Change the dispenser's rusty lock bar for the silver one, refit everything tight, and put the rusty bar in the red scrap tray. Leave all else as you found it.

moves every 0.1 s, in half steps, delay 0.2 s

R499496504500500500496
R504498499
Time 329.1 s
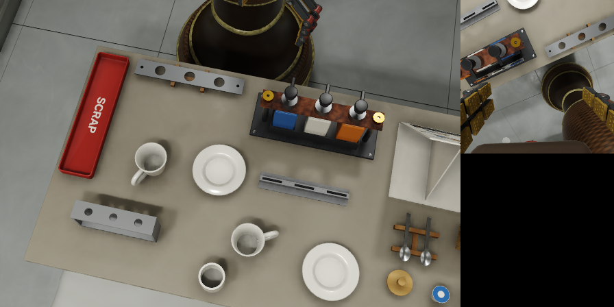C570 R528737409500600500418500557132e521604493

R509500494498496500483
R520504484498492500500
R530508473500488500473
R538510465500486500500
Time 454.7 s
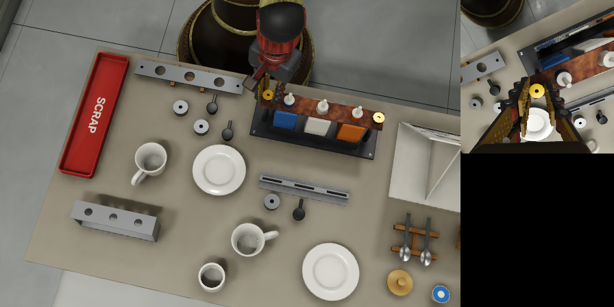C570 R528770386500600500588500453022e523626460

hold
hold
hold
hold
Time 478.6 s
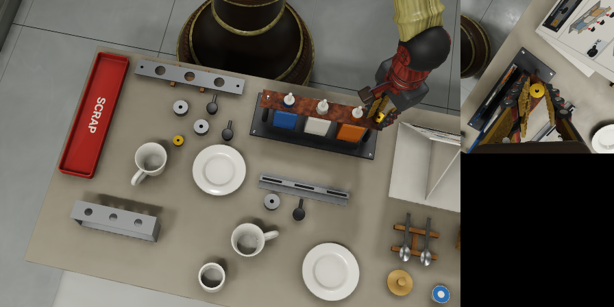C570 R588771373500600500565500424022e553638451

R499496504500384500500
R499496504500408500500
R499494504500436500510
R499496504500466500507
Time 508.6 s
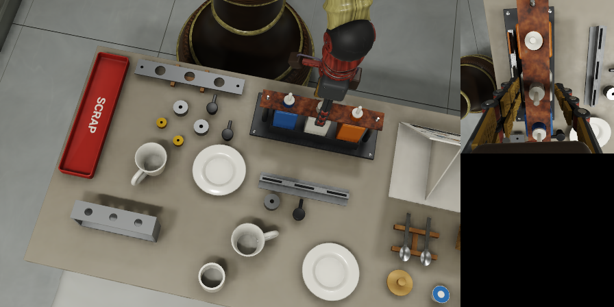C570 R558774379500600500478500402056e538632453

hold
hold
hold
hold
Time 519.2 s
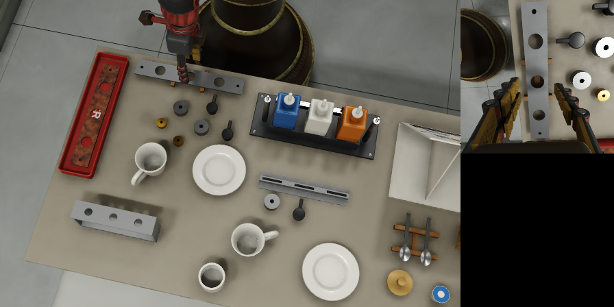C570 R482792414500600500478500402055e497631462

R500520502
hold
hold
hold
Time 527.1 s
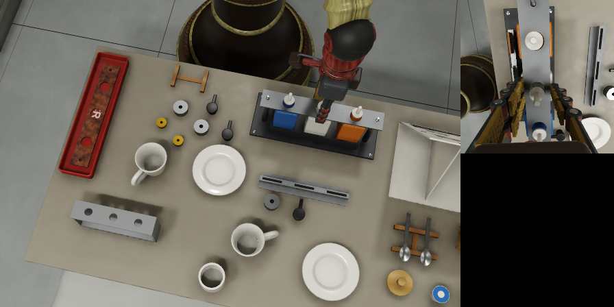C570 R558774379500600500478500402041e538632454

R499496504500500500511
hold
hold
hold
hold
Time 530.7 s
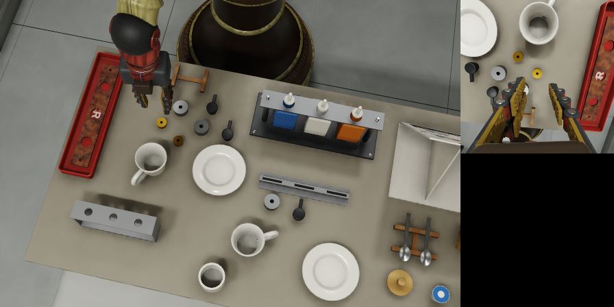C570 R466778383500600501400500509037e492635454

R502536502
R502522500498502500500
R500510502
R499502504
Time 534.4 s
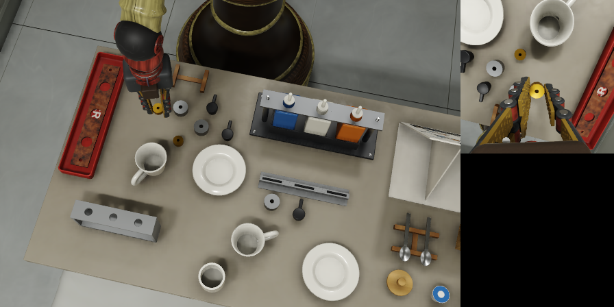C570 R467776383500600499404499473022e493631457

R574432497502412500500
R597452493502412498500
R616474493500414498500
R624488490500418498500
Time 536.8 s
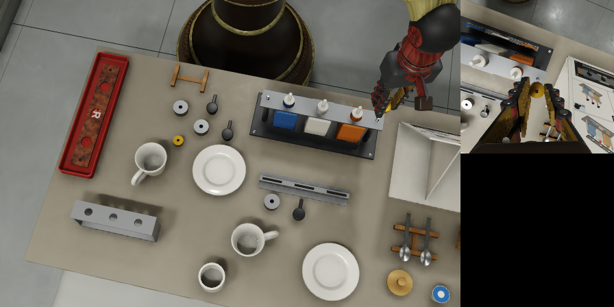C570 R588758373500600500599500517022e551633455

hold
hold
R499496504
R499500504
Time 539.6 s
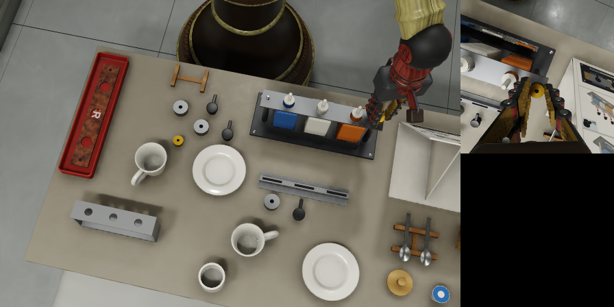C570 R588770373500600500599500517022e553639451

R500498502500614500500
R500498502500622500500
R498498502500624500500
R497498504498624500500
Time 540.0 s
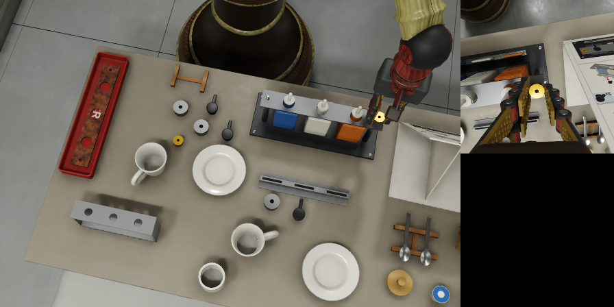C570 R588770373500600500590500457022e553639451

R497498504498624500500
R497498504500624500500
R497498504500624498500
R497498504500622498500
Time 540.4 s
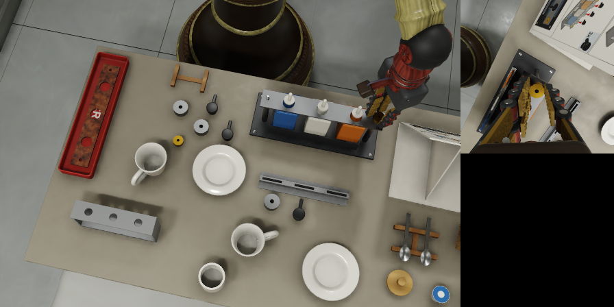C570 R588770373500600499524500403022e553639451

R499498504500622500500
R499498504500624500500
R499498504500624500500
R499498504500624500500
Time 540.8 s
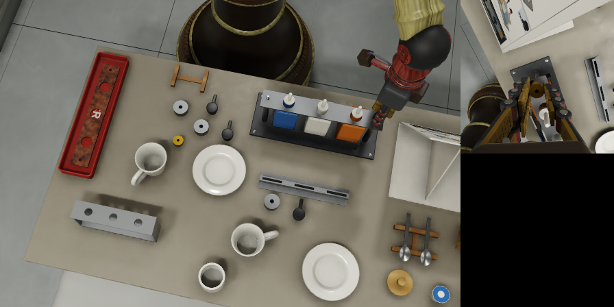C570 R588770373500600500440500420022e553639451

R499498504500624500500
R499498504498624498500
R499498504498622500500
R499498504500622500500
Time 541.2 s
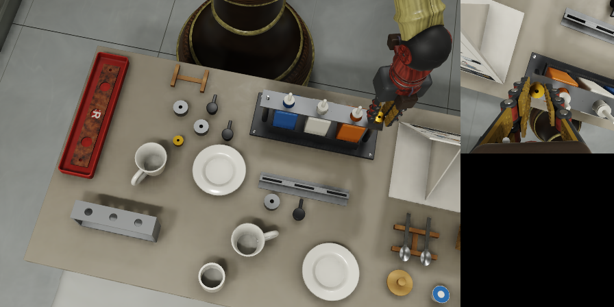C570 R587770373500600500400500496022e553639451

R501498504500624498500
R501498504500624498500
R501498504500624500500
R501498504498624500500
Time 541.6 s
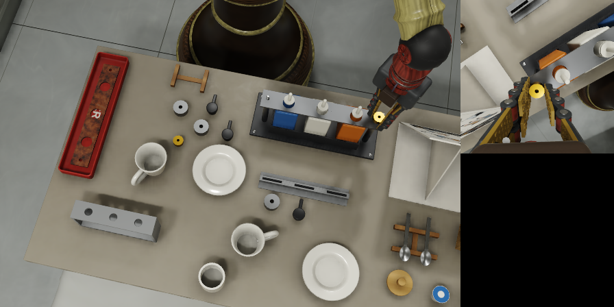C570 R587770373500600500433500575022e552639451

R501498504498624500500
R501498504500622500500
R500498502500618500500
R500498502500596500500
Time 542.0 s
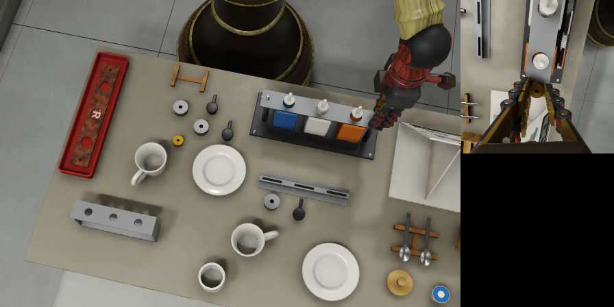C570 R588770373500600500527500596022e553639451

R500498502498568500510
R499498504498536500507
hold
R500496502500502500500
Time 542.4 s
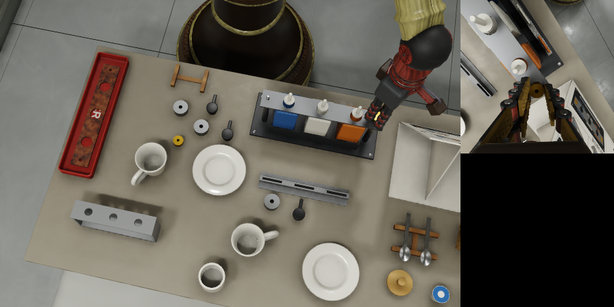C570 R588770373500600500575500566022e553639451

R500494502500494500500
R500494502500468500500
R499494504500436500500
R499494504500406500500
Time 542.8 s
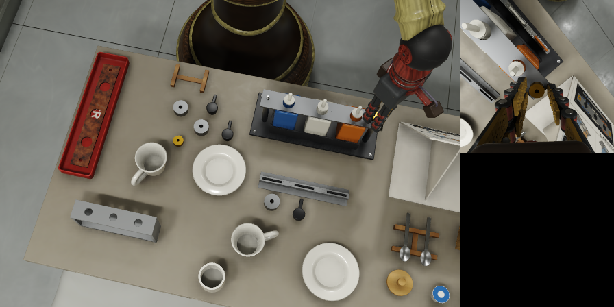C570 R588771373500600500578500563031e553639451

R499496504500388500500
R499496504500378500500
R498496502500376500500
R498496502500376500500
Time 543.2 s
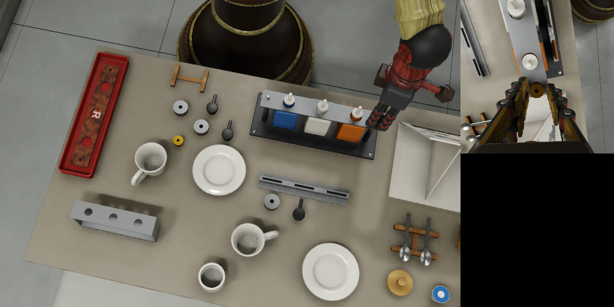C570 R588770373500600500528500596029e553639452

R498496502500378500500
R499496504500378500500
R499496504500376500500
R500496502500376500500
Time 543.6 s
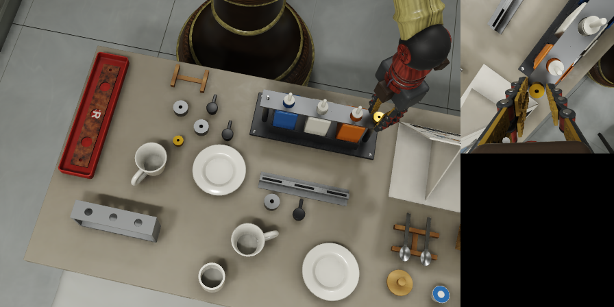C570 R588770373500600500435500576029e552639452

R500496502500378500500
R500496502500378500500
R500496502500376500500
R500496502500376500500
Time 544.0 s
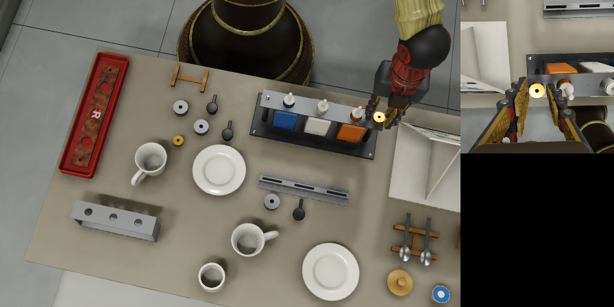C570 R588770373500600500400500498029e552639451

R500496502500376500500
R500496502498378502500
R500496502498378500500
R499496504500376500500
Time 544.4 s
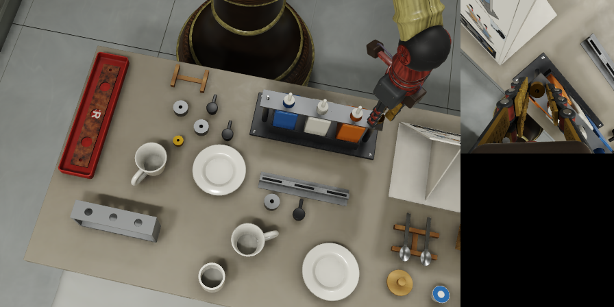C570 R588770373500600500430500428029e552639451

R499496504500376500500
R500496502500376500500
R501496504500378500500
R501496504498378500500
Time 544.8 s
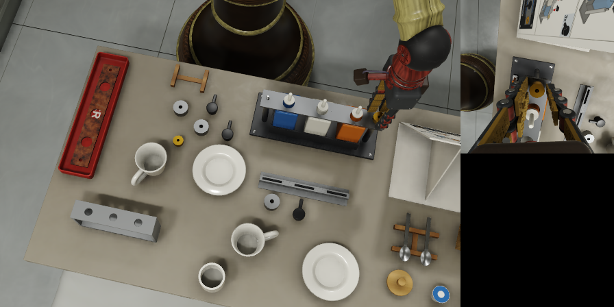C570 R588770373500600500511500401029e552639451

R499496504498376500500
R499496504500376500500
R500494502500382502500
R500496502500404500500
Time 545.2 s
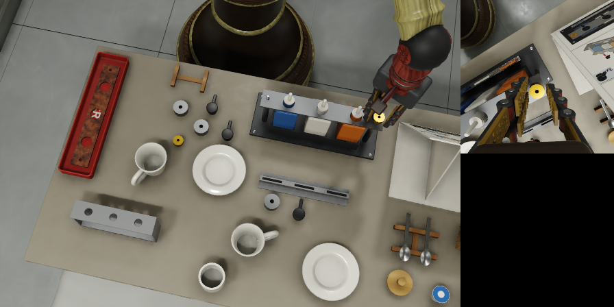C570 R588771373500600500584500446029e552639451

R499496504500432500488
R499496504500464500500
hold
hold
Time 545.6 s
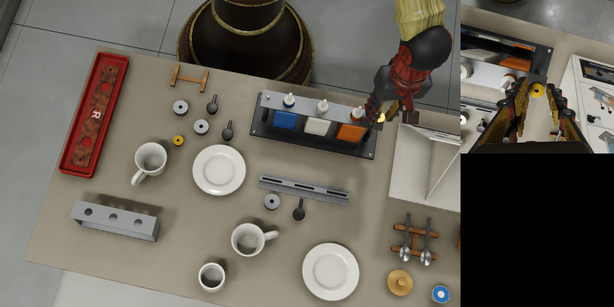C570 R588770373500600500599500512029e553639451

hold
hold
hold
hold
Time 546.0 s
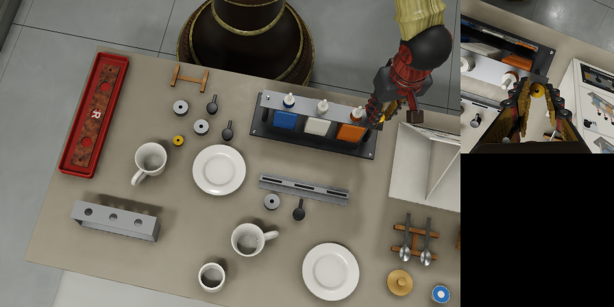C570 R588770373500600500598500517022e553639451

hold
hold
R499496504498532500500
R499496504498566500500
R500496502500596500500
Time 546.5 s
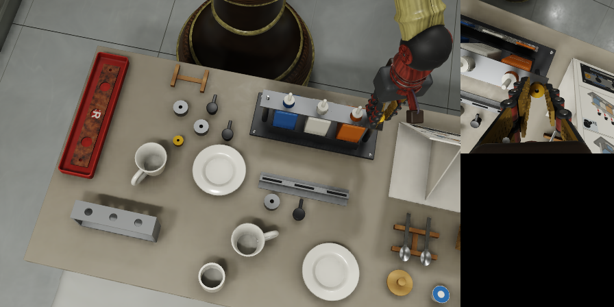C570 R588770373500600500599500516022e553639451

R500496502500612498500
R500496502500622498500
R499496504500624500500
R499496504500624500500
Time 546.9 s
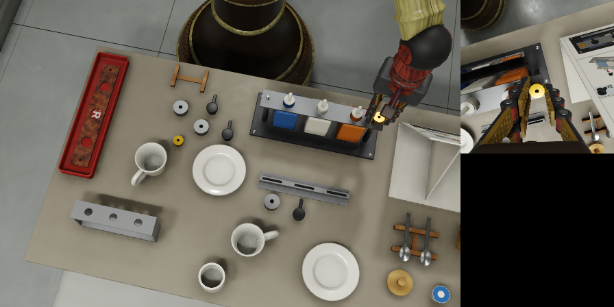C570 R588770373500600500585500447022e553639451

R499496504500622500500
R499496504500622500500
R499496504500624500500
R499496504500624500500
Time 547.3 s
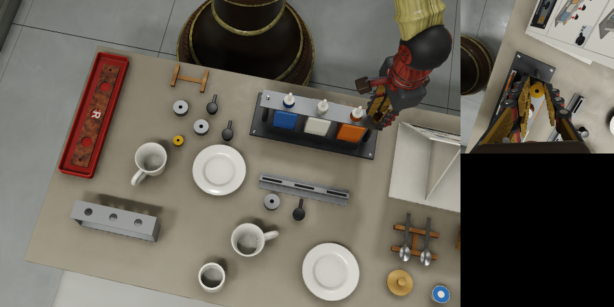C570 R588770373500600500513500401022e553639452

R499496504500624500500
R499496504500622500500
R499496504498622500500
R499496504498624500500
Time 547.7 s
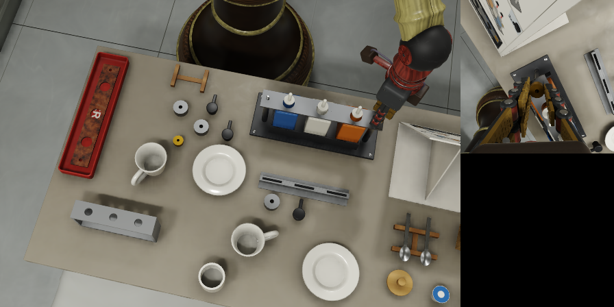C570 R588770373500600500431500427022e553639451

R499496504500624500500
R499496504500624498500
R499496504500624498500
R499496504500624500500
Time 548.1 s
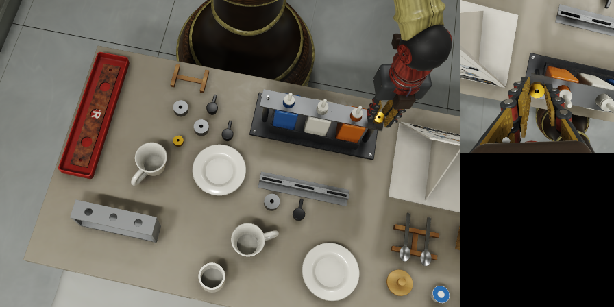C570 R588770373500600500400500507022e553639452

R501496504500622500500
R501496504498622500500
R501496504498624500500
R501496504500624500500
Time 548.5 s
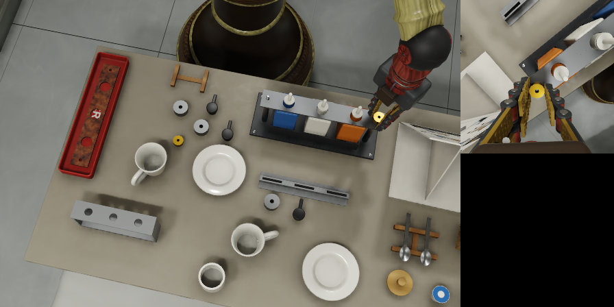C570 R588770373500600500442500581022e552639452

R501496504500624498500
R501496504498622498500
R500496502498618500500
R500496502500596500500
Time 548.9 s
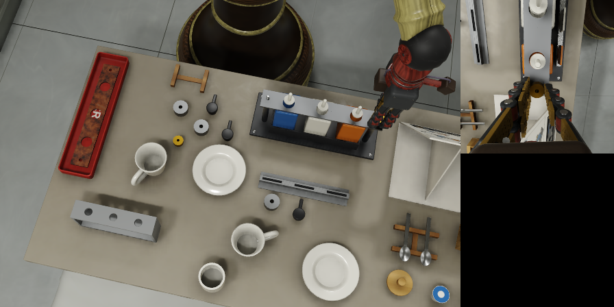C570 R588771373500600500537500593022e552639452

R500496502500568500510
R500496502500536500507
R499496504500514500500
hold
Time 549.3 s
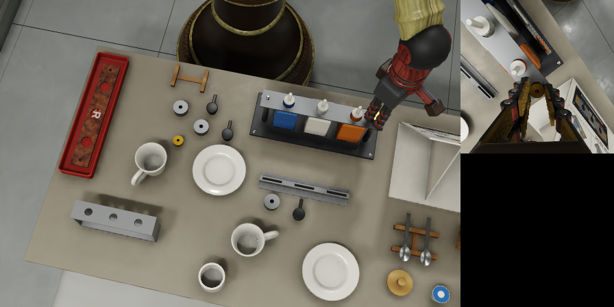C570 R588771373500600500577500563022e552639452

hold
R500496502
R500496502500494500500
R500496502500468500500
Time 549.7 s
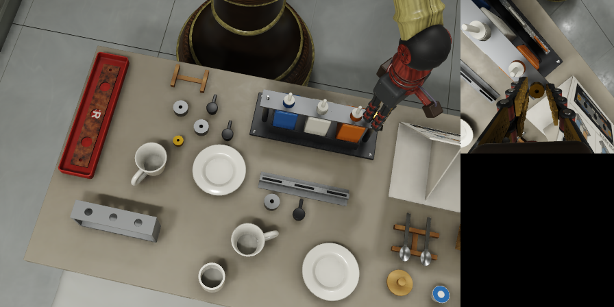C570 R588771373500600500579500561029e552639452

R499496504500436500500
R499496504498406500500
R499496504498386500500
R499496504500378500500
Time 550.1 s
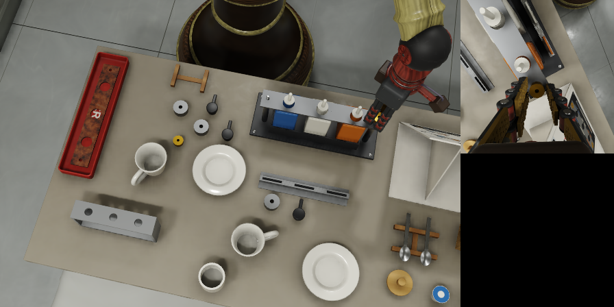C570 R588771373500600500557500582029e552639451

R500496502500378500500
R500496502500378500500
R497496504500376500500
R497496504500376500500
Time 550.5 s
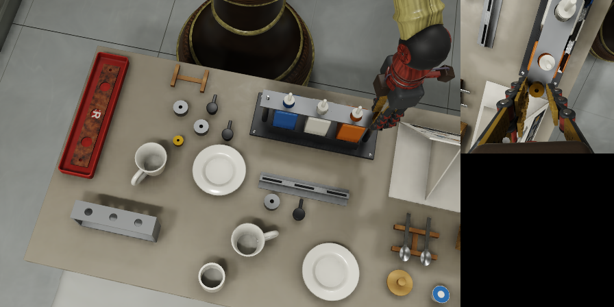C570 R588771373500600500474500597029e552639452

R498496502500376500500
R500496502500376502500
R500496502500378502500
R500496502500378500500
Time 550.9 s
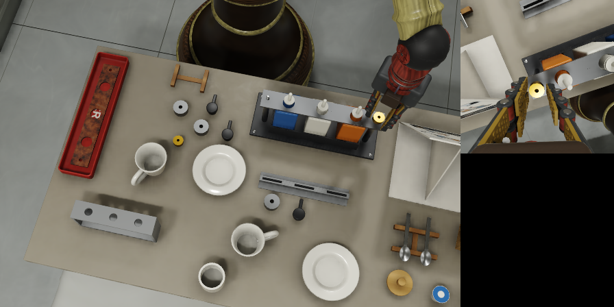C570 R587771373500600500409500541029e552639452

R500496502500376500500
R500496502500376500500
R499496504500378500500
R500496502500378500500
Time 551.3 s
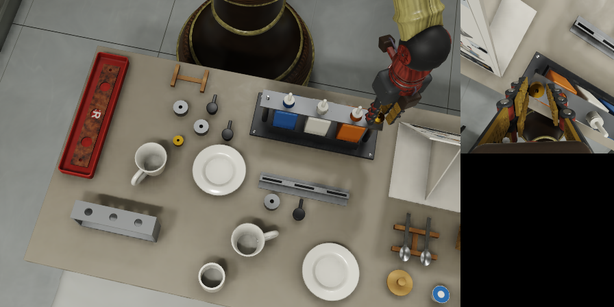C570 R588771373500600500411500455029e552639451

R500496502500376500500
R502496502500376500500
R501496504498378500500
R499496504498378500500
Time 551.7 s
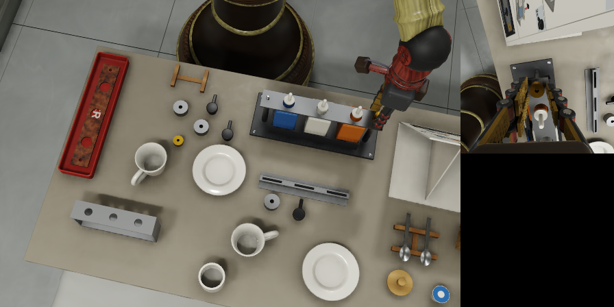C570 R588771373500600500478500402029e552640451

R499496504500376500500
R500496502500376500500
R500496502500376500500
R499496504500378500500
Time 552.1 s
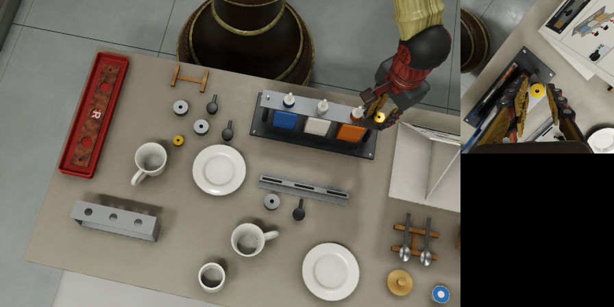C570 R588771373500600500562500421029e552639451

R499496504500382500500
R501496504498404500500
R499496504498432500488
R499496504500464500500
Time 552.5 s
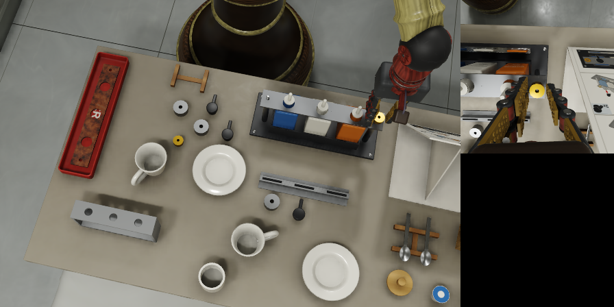C570 R588771373500600500600500501029e552639451

hold
R500496502500498500500
hold
hold
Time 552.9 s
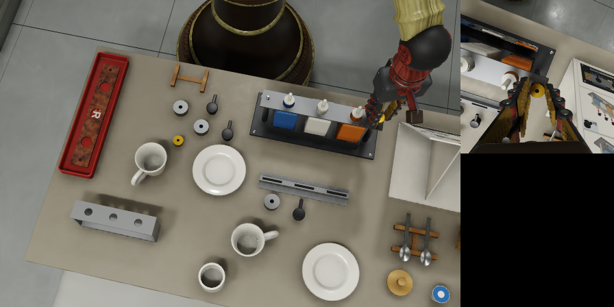C570 R588771373500600500598500518023e553639451

hold
hold
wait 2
R499496504500532500500
R499496504500568500500
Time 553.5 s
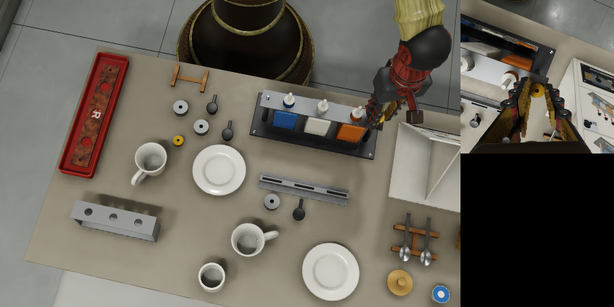C570 R588771373500600500598500518022e553639452

R499496504500596500500
R499496504500612500500
R499496504500622500500
R499496504500624500500
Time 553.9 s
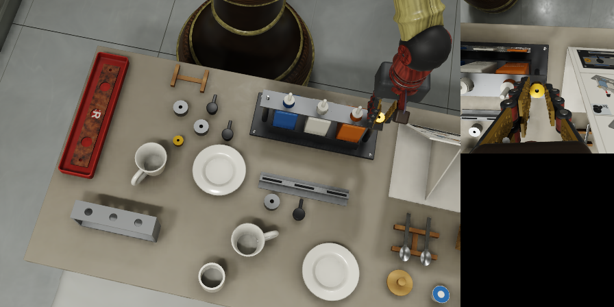C570 R588771373500600500597500477022e552639452

R499496504500622500500
R499496504500622500500
R499496504500624500500
R499496504500624500500
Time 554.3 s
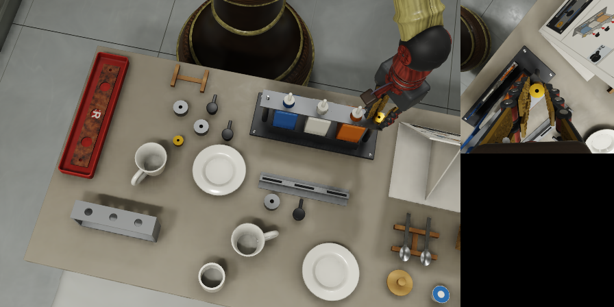C570 R588771373500600500545500411022e552639452

R499496504500624500500
R499496504500624500500
R499496504498624500500
R499496504498622500500
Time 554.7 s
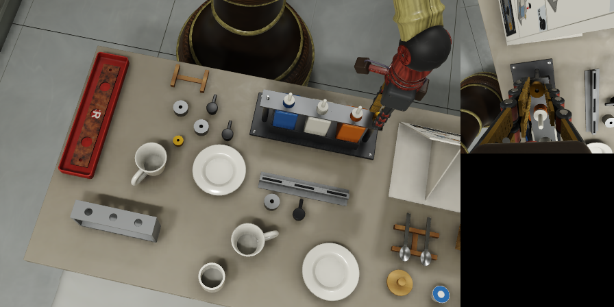C570 R588771373500600500459500409022e552639451

R499496504500622500500
R499496504500624498500
R499496504500624498500
R501496504500624500500
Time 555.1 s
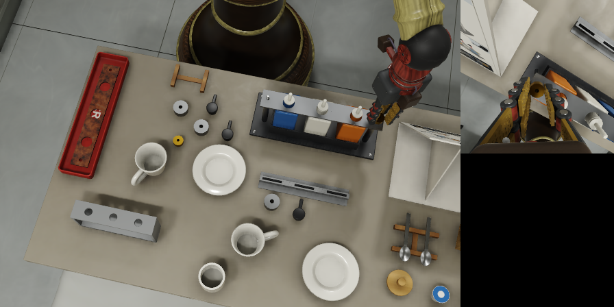C570 R588771373500600500404500474022e552639452

R501496504500624500500
R501496504500624500500
R499496504498622500500
R499496504498622500500
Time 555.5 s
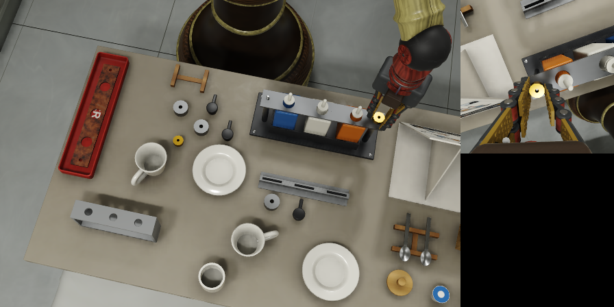C570 R588771373500600500419500558022e553639452

R499496504500624500500
R499496504500624498500
R499496504500624498500
R499496504500618500500
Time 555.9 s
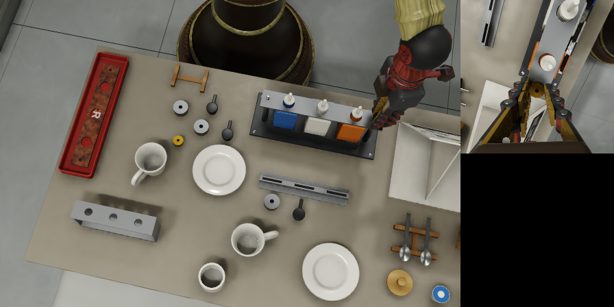C570 R588771373500600500494500600022e553639452

R499496504500596500500
R499496504500568500510
R499496504500536500507
hold
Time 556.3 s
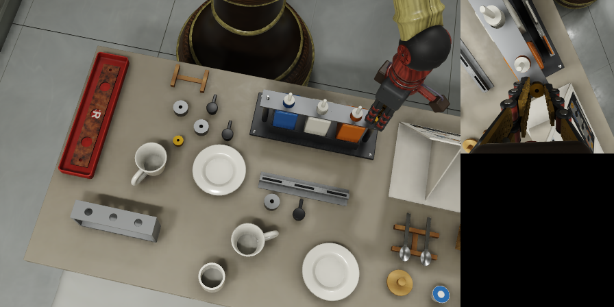C570 R588771373500600500568500574022e552639452

R499496504500502500500
hold
hold
R500496502500494500500
